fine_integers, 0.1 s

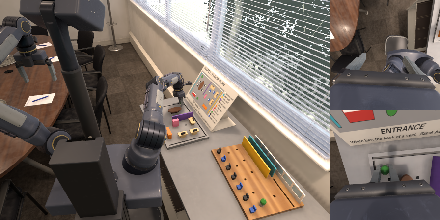R 665 -425 49, 4 -19 -98, -97 -24 1, 22. L 277 271 513, 0 0 -100, 0 -100 0, 110. Base. Camera -568 -225 958, 79 -5 -62, -8 -100 -2
66511,-42502,4933,23640,-18528,2256,2241,27728,27069,51323,-31408,0,27,11000,0,0,0

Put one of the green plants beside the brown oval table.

66503,-42523,4951,23667,-18563,2345,3841,27745,27062,51321,-31407,0,13,11000,-2,1,0
